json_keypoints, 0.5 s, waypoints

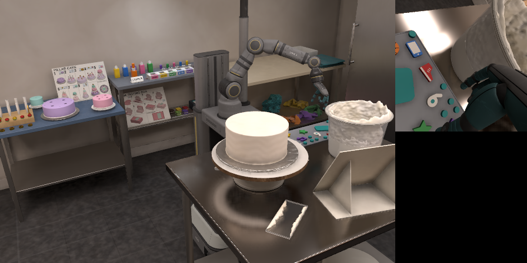R 364 359 171, -22 -15 -96, 96 17 -24, 47, tips 12 -1 105, 13 79 106, 5 36 63. Base. Camera 1787 -978 895, -83 37 -42, 43 90 -4
{"arm": {"points": [390.8, 376.4, 286.2, 332.5, 353.1, 178.7, 396.1, 364.1, 162.4], "thumb": [12.4, -1.4, 104.9], "index": [12.8, 79.4, 105.6], "middle": [4.9, 36.3, 62.5]}, "base": [0.0, 0.0, 0.000]}

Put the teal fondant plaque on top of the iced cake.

{"arm": {"points": [367.0, 416.3, 212.4, 320.7, 414.2, 96.8, 381.5, 387.6, 92.1], "thumb": [12.4, -1.3, 104.9], "index": [12.9, 79.6, 105.6], "middle": [4.8, 36.2, 61.8]}}
